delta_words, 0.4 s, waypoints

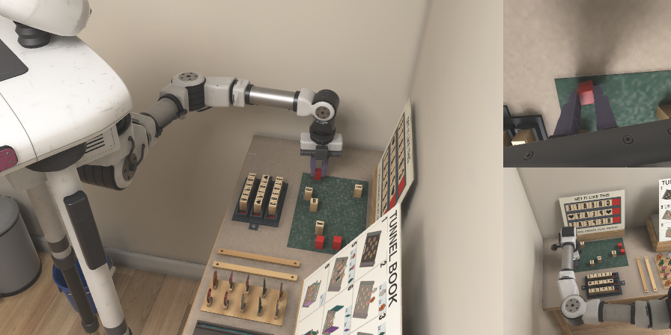R 186 936 1089, 0 100 0, 100 0 -7, 18. Base. Camera 966, 0 65 76, 100 0 0

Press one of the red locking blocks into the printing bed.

R left 1 up 41 close 10 B500500500
